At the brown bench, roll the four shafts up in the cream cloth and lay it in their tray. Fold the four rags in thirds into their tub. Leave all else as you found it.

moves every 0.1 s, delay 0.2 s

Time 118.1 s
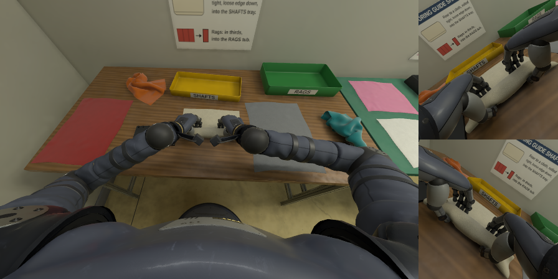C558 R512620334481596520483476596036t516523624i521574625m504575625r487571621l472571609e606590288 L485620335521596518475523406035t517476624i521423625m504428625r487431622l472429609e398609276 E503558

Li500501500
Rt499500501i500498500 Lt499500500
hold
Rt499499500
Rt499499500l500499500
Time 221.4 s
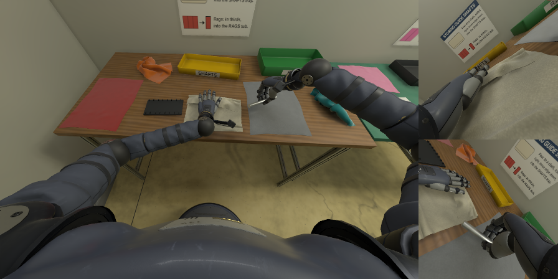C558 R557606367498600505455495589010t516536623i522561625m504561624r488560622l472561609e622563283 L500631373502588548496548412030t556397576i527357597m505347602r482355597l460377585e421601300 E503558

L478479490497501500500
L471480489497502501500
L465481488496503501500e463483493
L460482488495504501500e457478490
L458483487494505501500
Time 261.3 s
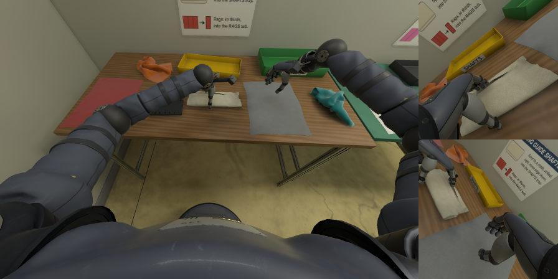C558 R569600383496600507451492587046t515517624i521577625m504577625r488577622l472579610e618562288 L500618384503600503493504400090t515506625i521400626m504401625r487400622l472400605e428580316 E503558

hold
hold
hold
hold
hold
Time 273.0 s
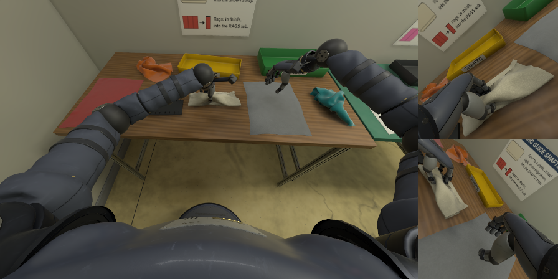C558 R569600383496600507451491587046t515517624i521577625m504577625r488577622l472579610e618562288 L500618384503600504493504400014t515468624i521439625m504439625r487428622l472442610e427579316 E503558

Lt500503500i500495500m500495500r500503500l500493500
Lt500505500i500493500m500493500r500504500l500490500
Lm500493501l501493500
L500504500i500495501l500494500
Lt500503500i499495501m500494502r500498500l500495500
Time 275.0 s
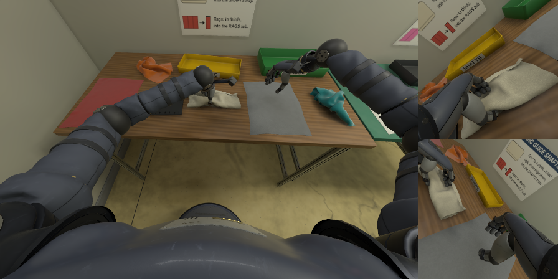C558 R569600383496600507451492587046t515517624i521577625m504577625r488577622l472579610e618562288 L500619383503600503493504400051t515486624i521421625m504418625r487420622l472418610e427580315 E503558

L500500500t500504500i500496500m500496500r500496500l500496500
hold
L500499500
Lm500501500
Lt500504500i500496500m500499500r500496500l500497500
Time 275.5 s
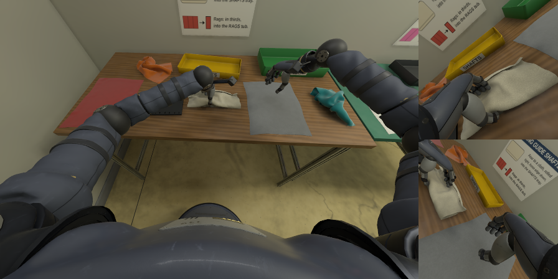C558 R569600383496600507451492587046t515517624i521577625m504577625r488577622l472579610e618562288 L500619383503600503493504400059t515489624i521417625m504413625r487416622l472414610e427580315 E503558

hold
L500499500m500499500
hold
Lt500504500i500496500m500497500r500497500l500497499
L500499500
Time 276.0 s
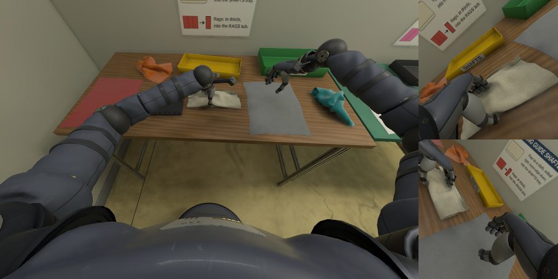C558 R569600383496600507451492587046t515517624i521577625m504577625r488577622l472579610e618562288 L500619383503600503493504400066t515493624i521413625m504413625r487412622l472411609e427580315 E503558

hold
Lt500501500
L500499500t500503500i500497500m500497500r500496500l500497499
L499496500
L499493500t500503500i500497500m500496500r500496500l500497499
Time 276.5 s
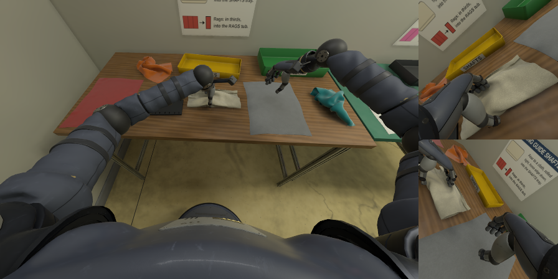C558 R569600383496600507451492587046t515517624i521577625m504577625r488577622l472579610e618562288 L500619383503600503493504400073t515497624i521409625m504409625r487409622l472407608e428580316 E503558

L499492500t500504500i500496500m500496500r500496500l500497498
L498491500t500504500m500496500l500497499
L493487500i500497500l500497499
L488482500t500502500i500498500m500498500r500498500l500496498
L486479500e488489501
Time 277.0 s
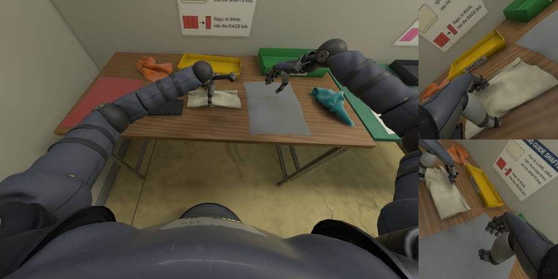C558 R569600383496600507451492587046t515517624i521577625m504577625r488577622l472579610e618562288 L499614384503600503493504400085t515503624i521403625m504403625r487403622l472403606e426578316 E503558

L488480500m500499500e490487502
L492488501
hold
hold
hold
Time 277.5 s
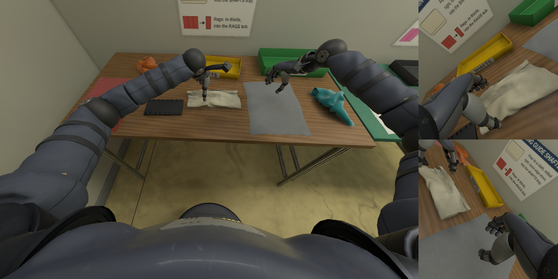C558 R569600383496600507451492587046t515517624i521577625m504577625r488577622l472579610e618562288 L494606384503600503493504400087t515504624i521402625m504402625r487402622l473403606e422574316 E503558

R485503506500506501500 L494501506t500497500i500504500m500503500r500503500l499501500
R470506513499511502500i500501500m500501500r500501500l500501500 L488501513501501499500t500494501i500502500m500501500r500506500l500503501
R462507517499513502500 L484502517501501498500t500497500i500502500m500503500r500502500l500503501
R463506517499514502500t500499500i500501500m500501500r500501500l500502500 L483502517501501498500t500496500i500505500m500505500r500504500l500504501
R464507516499514502500m500501500e475500522 L485501516501501498500t500497500i500505500r500504500
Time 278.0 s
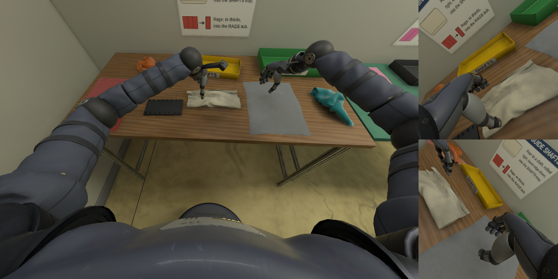C558 R559602387494600507463492593046t515516624i521578625m504578625r488578622l472580610e613563294 L490607388504600504493504400081t515500625i521405625m504404625r487406622l473409608e420574316 E503558

R464506515499513502500t500498500i500501500m500501500r500501500 L486500515t500493500i500508500m500508500r500508500l499503500
R464506515499513501500 L486501516501501498500t500498500i500501500m500501500r500505500l499498499
R463507516499513502500i500501500m500501500r500501500 L485501517t500491500i500504500m500502500r500504500l499498499
R464507516500514502500r500501500 L484501516500501498500t500495500i500504500m500505500r500505500l499498499
R467507515500513502500 L486500515501501498500t500492500m500510500l499498499
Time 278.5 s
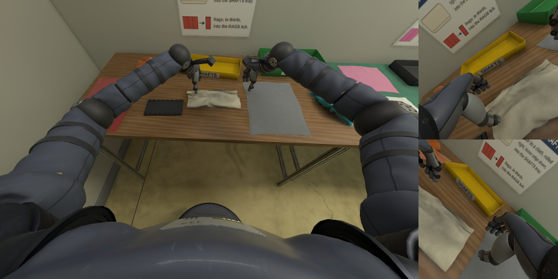C558 R540606396492600506488493599049t514515624i521579625m504579625r488579622l472581610e597564305 L482608397508600505491506401068t515494625i521412626m504410625r487413622l474416611e418574315 E503558

R479504509500508501500 L492500509t500497500i500505500m500505500r500505500l499498499
Lt500497500i500505500m500505500r500504500l499497498
Lt500501500i500501500m500501500l499497498
Lt501492499i500503499m500503499l499500498
Lt500498500i500502500m500501500l499495498
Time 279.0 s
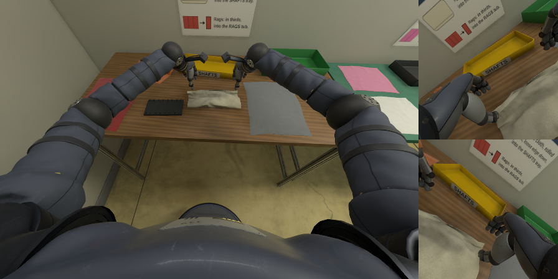C558 R531608400491599506500494600050t514515624i521579625m504579625r488580622l472581610e587565310 L479608401510599506490507401053t515487625i521419626m504419626r487419622l474418611e417573315 E503558

Lt500493499i500505500m500503500l499501498
L499500500t500502500i500500501m500500501l499500499
L499500499i500499500l500502500
Lm500499500
Lt500502500
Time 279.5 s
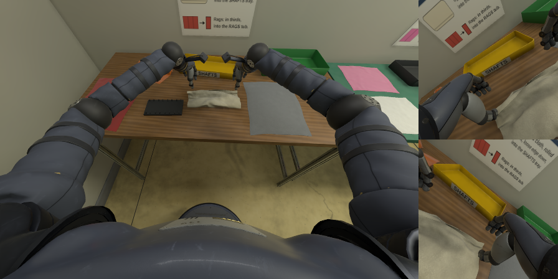C558 R531608400491599507500493600050t514515624i521579625m504579625r488580622l472581610e587565310 L478608401510599506490507401048t515484624i521421626m504421626r487420622l472418609e417574315 E503558

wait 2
R500508501t501505500i500495500m500495500r500495500l500497500 L498507498499500500500t500495500i500505500m500505500r500505500l500504500
R500515503t501509500i500491500m500490500r500491500l500493500 L497514495t500491500i500509500m500510500r500510500l500509500
R500520504t500512500i500488500m500488500r500488500l500490500 L496517494t500488500i500512500m500512500r500512500l500511500
R500518504t500511500i500489500m500489500r500489500l500490500 L496516494499500500500t500496500i500502500m500501500r500505500l500506500
R501515501501500500500t500503500i500495500m500494500r500494500l501496500e499504500 L497514496t501486497i499507499m500503499r500504500l500505500
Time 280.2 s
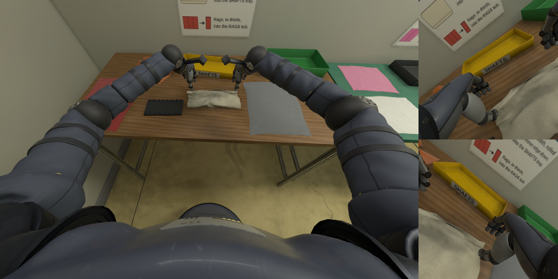C558 R531612401491599506500493600037t515520624i521572625m504572626r488573622l472576610e586568310 L477612400509599505490506401037t515480624i521427625m504428626r487427622l472424609e415576314 E503558

R501511500t500503500i500497500r500497500l501495500 L499511498t500497500i500503500m500503500
R501510500m500499499 L500510500t500492498i500507499m500505499
R500510500t501511497i500494498m500497498 L501509500t499504501i500500501m500502500
R499508500t500502500i500499500m500499500 L500508500t500494499i500504499m500502499
R500505500t501508498i500496499m500498500 L500506500t500505501i500499500m500499500r500501500l500501500
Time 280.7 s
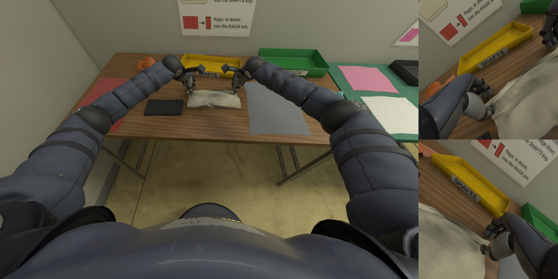C558 R531619402491599507500493600021t515529624i521564625m504564625r488565622l473567610e585570310 L476619399509599504490505401019t515469623i521435625m504434625r487433622l472431609e415579312 E503558

R500504500t499495501i500503501m500502501r500499500 L500505500t500503501i500499500r500500499
R500504499t499497501 L501504499m500499501
Lr500499500
Rt500497501 L500501500
R500502500t500496501r500501500
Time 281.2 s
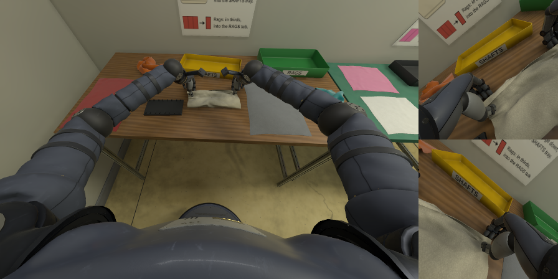C558 R531622402491599508500492600016t515533623i521563625m504564625r488564622l473566610e585571309 L477621398509599504490505401023t515472624i521434625m504433625r487433621l472432609e415580312 E503558

hold
Rr500498500l500498499 Lm500501500r500503500l500502500
Rt500505499i500496499m500498499r500494500l500495499 Lt500495499i500503499m500502499r500507500l500506500
R500502499t501514496i500492498m500496499 L500500501501500500500t500497500i500503500m500504500r500503500l500503500
R500502499501500500500t503524491i499487496m500493498l500497500 L500500502t500494499i500502500m500502500r500504500l500504500
R500501499t503525488i499487495m500492497l500498500 L501500502501500500500t501487497i500506499m500504499
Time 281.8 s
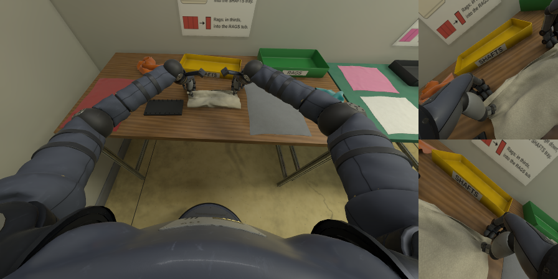C558 R531622401491599507500493600010t515537623i521560624m504562625r488560622l473562609e585571309 L476621399509599504490505401019t515469624i521436625m504435625r487438622l472436609e415580312 E503558

R500500499502500500500t502518491i499489496m500493498r500498500l500497500 L501500502501500500500t500501500i501500500m500501500r500503500l500503500
L500500502502500500500t500495498i500504499m500503499r500503500l500503500
R500500499502500500500t503517492i500487495r500498500l500498500 Lt501486494i499509497m500506498r500503500l500503500
R500500499502500500500t503517492i500486495m501496499r500497500l500498500 L500500501502500500500t503474489i499515495m500509497
R500500499502500500500t503518492i500485495l500498500 L500500501502500500500
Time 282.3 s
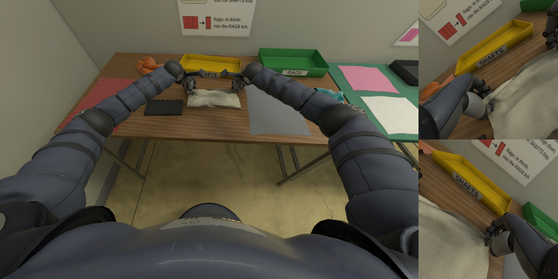C558 R531622401491599510500490600000t516547620i520558624m504555623r488557622l473559609e586572309 L477622400509599507490508401009t516463622i521440624m504439625r487441622l472439609e416580312 E503558

R500500499502500500500t503518491m500496499r500498500l500498500 L500500501502500500500i499512496r500502500l500502500
R500500498503500500500t503519490i499484494m500495498r500498500l500498500 L500500501503500499500t503482491i499514495m501505498r500503500l500503500
R500500498504500500500i499483494m500494498r500498500l500498500 L500500501503500499500t503481491r500503500
Rt503519490i499483493 L500500500502500500500i500515494m500506498r500503500l500502500
Rt503520490l500498500 Lt503480490m500506498
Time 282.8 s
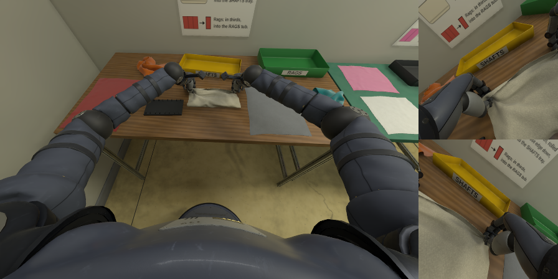C558 R531622401491598516500484599000t516547620i520558625m504554623r488553622l472555609e588573307 L477622400510599511490512401000t516455620i521442624m504444623r487445622l472443609e415581311 E503558

Ri499483493m500495498r500499500 Li499516494m500507498r500502500l500502500
hold
R500498500t503521489m500494497r500499500 L500498500t502480490
R500496500i499482492l500499500 L500496500t502479489i497517493m501506497r500501500l501501500e498495502
R500495500r500499500 L500495500
R501495500 L499495500m500507497r500501500l500501500
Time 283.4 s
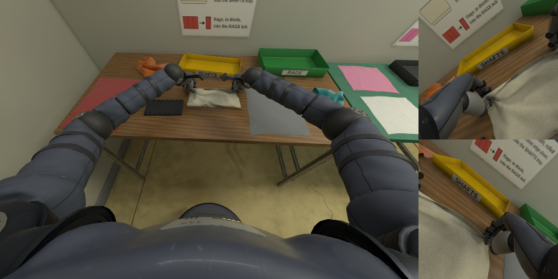C558 R531622401491598516500484599000t516548621i521558625m503553624r488552622l472554609e588573307 L477621400510599512490513401000t516455621i522443625m504446624r487448622l472446609e414581311 E503558

R500492500 L500493500m500507497
R500489500 L500491500t504478489i501518493
R500488500 L500490500r500501500
R500489500 L500491500l500501500
L500494500
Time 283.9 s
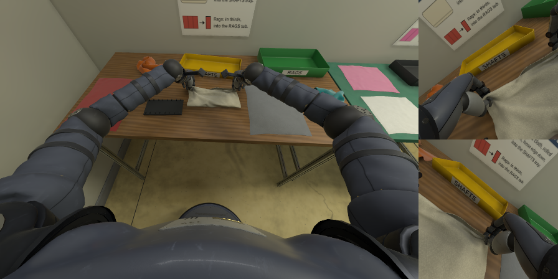C558 R531618401491598516500484599000t516548621i520558625m503553623r488551622l472553609e589572307 L477618400510599512490513401000t515455621i520442625m503446624r487449622l472447609e414579312 E503558

R500497500 Lt503478489i498518492m501508497
hold
Li498519492r500501500
Li497519492l500501500
Lt503478488
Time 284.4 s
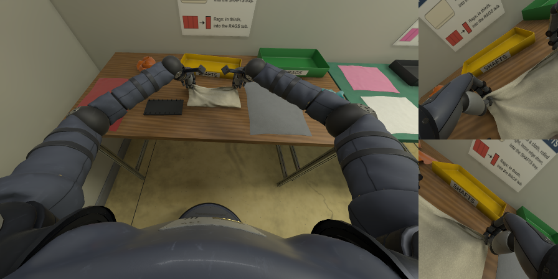C558 R531615401491598516500484599000t516548621i520558625m503553624r488551622l472553609e589571308 L477615400510599512490513401000t516454621i523443626m504446625r487449622l472448609e414578312 E503558

Lm501508496r500501500
L501499500i499520492
hold
hold
Lt504478488i501522491
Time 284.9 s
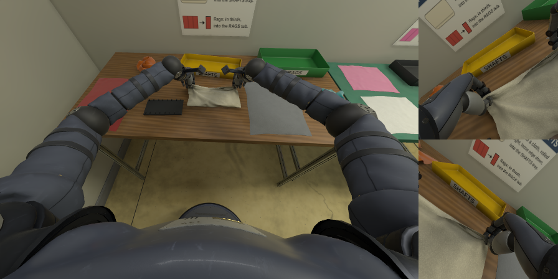C558 R531615401491598516500484599000t516548621i520558625m503553624r488551622l472553609e589571308 L477615400510599512490513401000t515453621i519441626m504446625r487451622l472449609e414578312 E503558

hold
Ll500501500
Lm500509495
hold
hold
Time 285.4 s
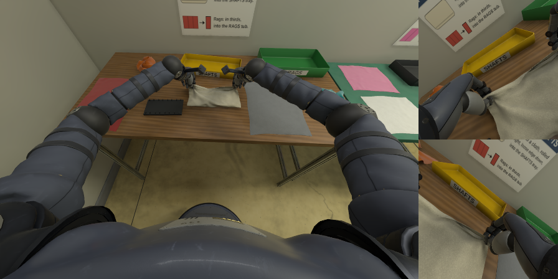C558 R531615401491598516500484599000t516548621i520558625m503553624r488551622l472553609e589571308 L477615400510599512490513401000t517453621i522442626m504446625r487451622l472449609e414578312 E503558

hold
hold
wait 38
R500494493e506494499 L499494494
R500488487 L499488488
R500484483 L499484485
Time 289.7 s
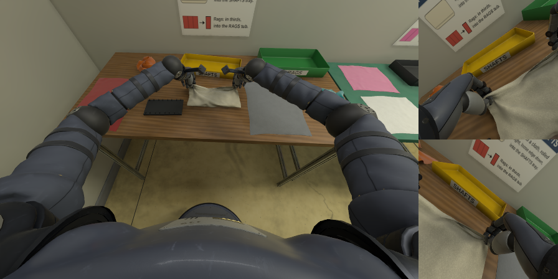C558 R531615400491598516500484599000t516548621i520558625m503553624r488551622l472553609e590570307 L477615400510599512490513401000t517453621i522442627m504447625r487451622l472450609e413578312 E503558

R499485481 L499485484
R499485480 L498486482
R500486479 L498486480
R500486477 L498486478
R499487474 L498487477
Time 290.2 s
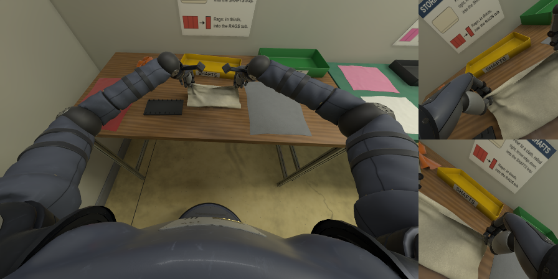C558 R531607391491598516500484599000t516548621i520558625m503553624r488551622l472553609e597567304 L476607392510599512490513401000t517453621i522442627m504447625r487451622l472450609e407576309 E503558

R499490473 L498491476
R499494473e512496493 L498494475e487497493
R499497472 L498497474
R499499472 L498499474
R498503472 L498502474
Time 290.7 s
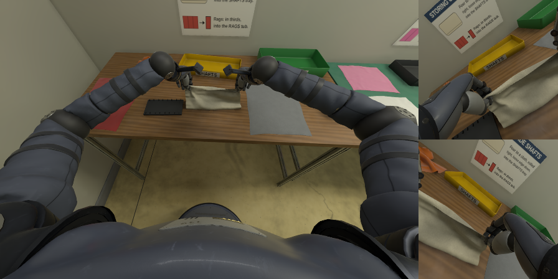C558 R530602377491598517500483599000t516548621i520558625m503553624r488551622l472553609e604566300 L475602379510599512490513401000t517453621i522442627m504447625r487451622l472450609e400576306 E503558

R498505473 L499504474
R498507475 L498507475
R499508477 L499509477
R499509480 L499510480
R499511483e505502495 L499510483
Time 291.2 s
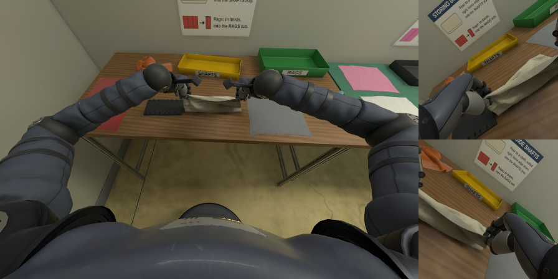C558 R530604363491598517500483599000t516548621i520558625m503553624r488551622l472553609e608569296 L474604365510599512490513401000t517453621i522441627m504447625r487451622l472450609e395578301 E503558

R499511486 L499510486
R499509489 L499509489
R499506493 L500506493
hold
hold
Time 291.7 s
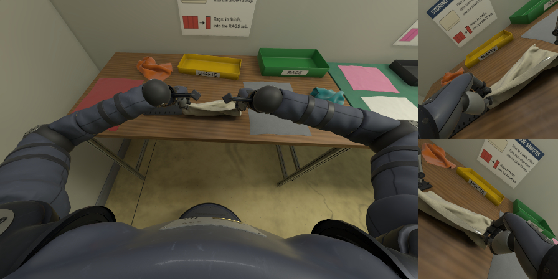C558 R529609355491598516500484599000t516548621i520558625m503553624r488551622l472553609e610570294 L474609358510599512490513401000t517453621i522441627m504447625r487451622l472450609e393581297 E503558

hold
hold
hold
hold
hold
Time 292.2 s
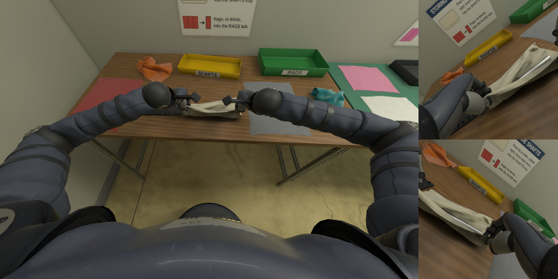C558 R529609355491598516500484599000t516548621i520558625m503553624r488551622l472553609e610570294 L474610357510599512490513401000t517453621i522441627m504447625r487451622l472450609e393581297 E503558

hold
hold
hold
hold
hold
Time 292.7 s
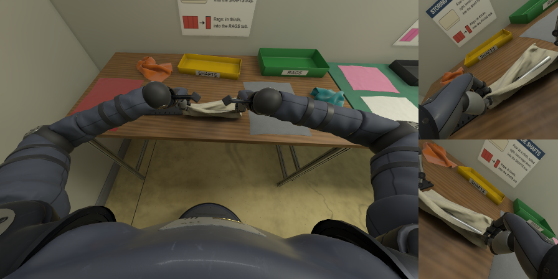C558 R529609355491598516500484599000t516548621i520558625m503553624r488551622l472553609e610570294 L474610357510599512490513401000t517453621i522441627m504447625r487451622l472450609e393581297 E503558

hold
hold
hold
hold
hold
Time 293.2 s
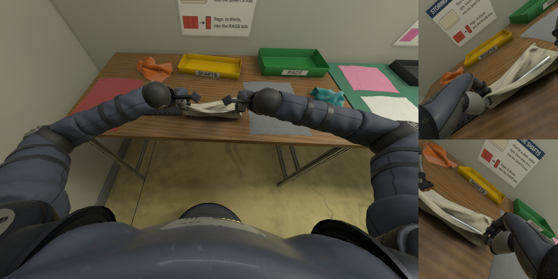C558 R529609355491598516500484599000t516548621i520558625m503553624r488551622l472553609e610570294 L474610357510599512490513401000t517453621i522441627m504447625r487451622l472450609e393581297 E503558

hold
hold
hold
hold
hold
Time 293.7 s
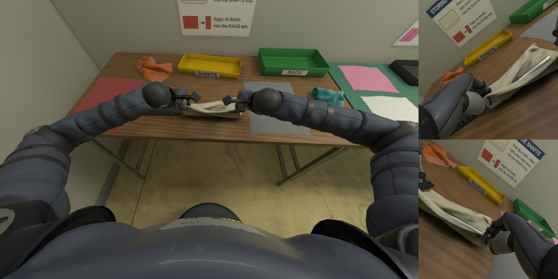C558 R529609355491598516500484599000t516548621i520558625m503553624r488551622l472553609e610570294 L474610358510599512490513401000t517453621i522441627m504447625r487451622l472450609e393581297 E503558

hold
hold
hold
hold
hold
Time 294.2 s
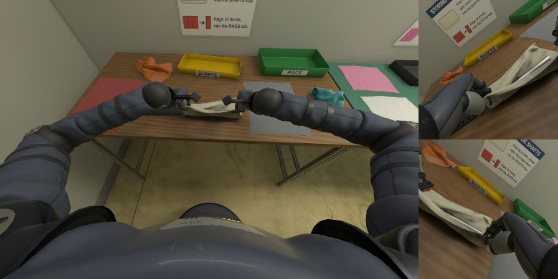C558 R529609355491598516500484599000t516548621i520558625m503553624r488551622l472553609e610570294 L474610357510599512490513401000t517452621i522441627m504447625r487451622l472450609e393581297 E503558

hold
hold
hold
hold
hold
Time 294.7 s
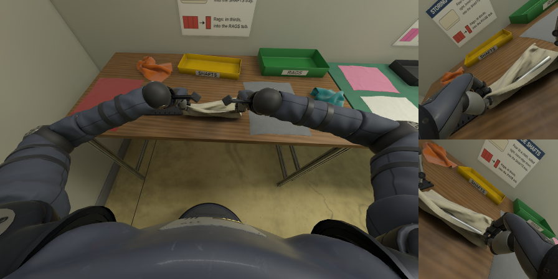C558 R529609355491598516500484599000t516548621i520558625m503553624r488551622l472553609e610570294 L474610358510599512490513401000t517452621i522441627m504447625r487451622l472450609e393581297 E503558

hold
hold
hold
hold
hold
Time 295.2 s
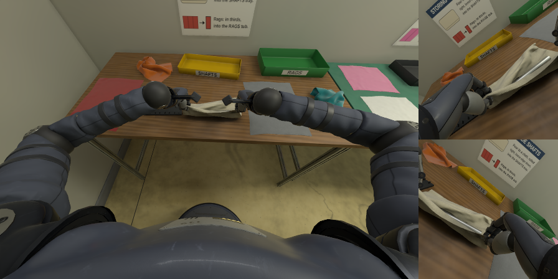C558 R529609355491598516500484599000t516548621i520558625m503553624r488551622l472553609e610570294 L474610357510599512490513401000t517452621i522441627m504447625r487451622l472450609e393581297 E503558

hold
hold
hold
hold
hold
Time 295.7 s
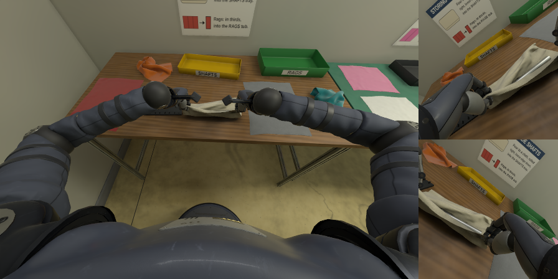C558 R529609355491598516500484599000t516548621i520558625m503553624r488551622l472553609e610570294 L474610357510599512490513401000t517452621i522441627m504447625r487451622l472450609e393581297 E503558

hold
hold
hold
hold
hold
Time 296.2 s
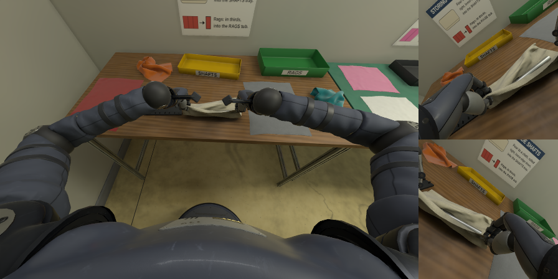C558 R529609355491598516500484599000t516548621i520558625m503553624r488551622l472553609e610570294 L474610357510599512490513401000t517452621i522441627m504447625r487451622l472450609e393581297 E503558

hold
hold
hold
hold
hold
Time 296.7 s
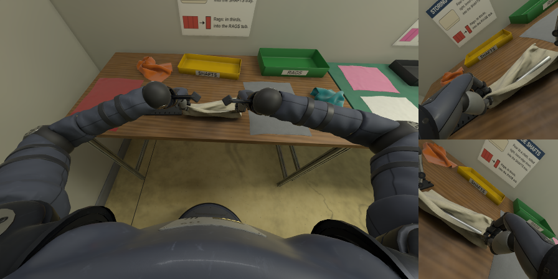C558 R529609355491598516500484599000t516548621i520558625m503553624r488551622l472553609e610570294 L474610358510599512490513401000t517452621i522441627m504447625r487451622l472450609e393581297 E503558

hold
hold
hold
hold
hold
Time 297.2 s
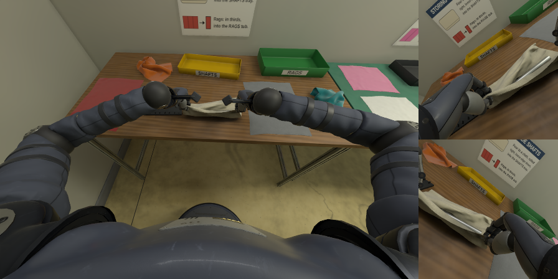C558 R529609355491598516500484599000t516548621i520558625m503553624r488551622l472553609e610570294 L474610357510599512490513401000t517452621i522441627m504447625r487451622l472450609e393581297 E503558

hold
hold
hold
hold
hold
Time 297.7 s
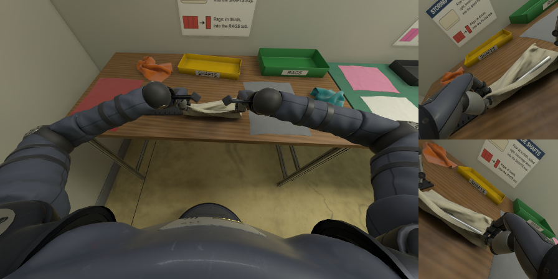C558 R529609355491598516500484599000t516548621i520558625m503553624r488551622l472553609e610570294 L474610357510599512490513401000t517452621i522441627m504447625r487451622l472450609e393581297 E503558

hold
hold
hold
hold
hold
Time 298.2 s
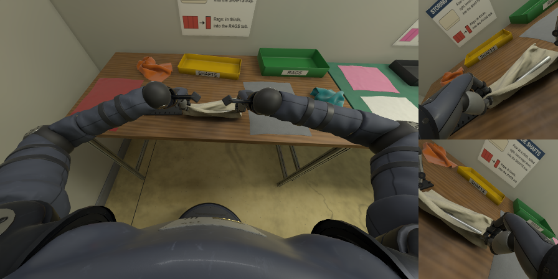C558 R529609355491598516500484599000t516548621i520558625m503553624r488551622l472553609e610570294 L474610357510599512490513401000t517452621i522441627m504448625r487451622l472450609e393581297 E503558

hold
hold
hold
hold
hold
